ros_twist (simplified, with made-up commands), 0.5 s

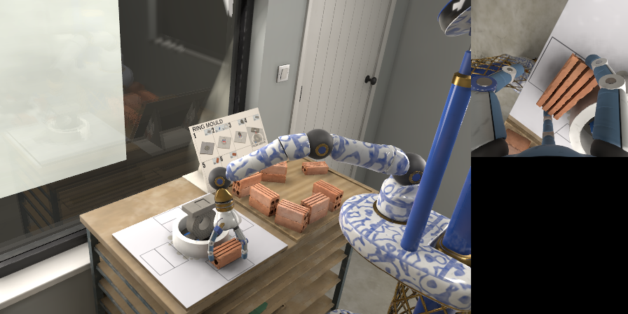R 357 502 72, -33 0 -94, 94 0 -33, 116, tips 0 -54 147, 65 32 149, -64 32 149. Base. Camera -385 1295 984, 62 -64 -46, -69 -72 7

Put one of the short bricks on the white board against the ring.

twist: {linear: {x: 0.012, y: 0.000, z: -0.014}, angular: {x: 0.00, y: 0.00, z: 0.00}}
gripper: {position: 0.102}
thumb: {thumb_x: 0.000, thumb_y: 0.000, thumb_z: 0.000}
index: {index_x: 0.000, index_y: 0.000, index_z: 0.000}
middle: {middle_x: 0.000, middle_y: 0.000, middle_z: 0.000}
cmd_vel: {linear: {x: 0.000, y: 0.000}, angular: {z: 0.000}}
